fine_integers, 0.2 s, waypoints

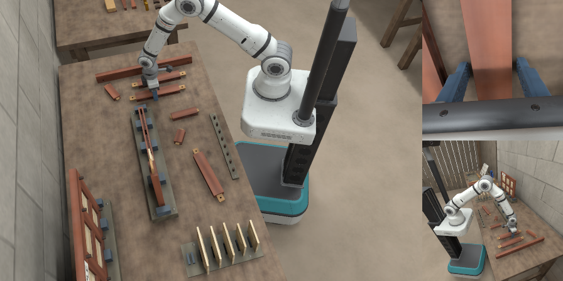R 598 -14 13, 0 0 -100, -44 90 0, 60. Base. Camera 138 1111 1334, 9 -56 -82, -99 -16 0
59782,-1447,1330,-7016,30621,5,5952,0,0,0

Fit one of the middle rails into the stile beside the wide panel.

59798,-1446,1303,-6883,30654,5,3352,24,1,3
